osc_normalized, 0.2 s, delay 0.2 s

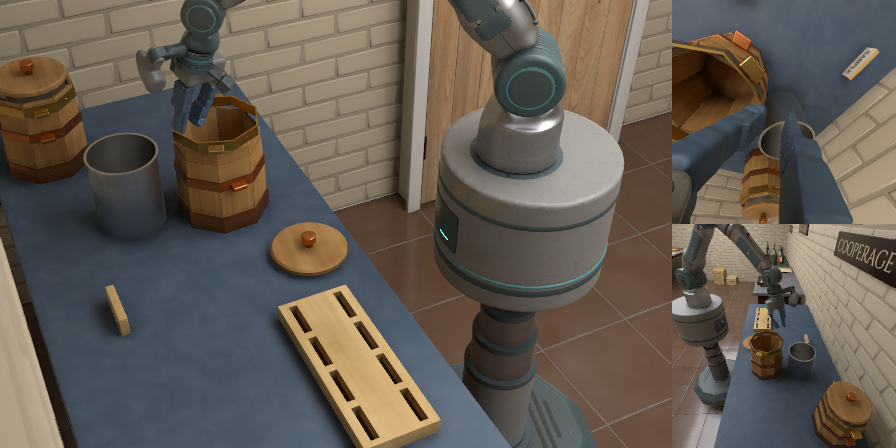R 649 -145 275, 26 -6 -96, 79 58 18, 23. Base. Camera 594 1375 1247, -12 -77 -63, -99 16 -1

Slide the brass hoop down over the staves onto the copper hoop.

[-0.044, 0.083, 0.006, 0.019, -0.247, -0.110, 0.49, 0.000, 0.000, 0.000]
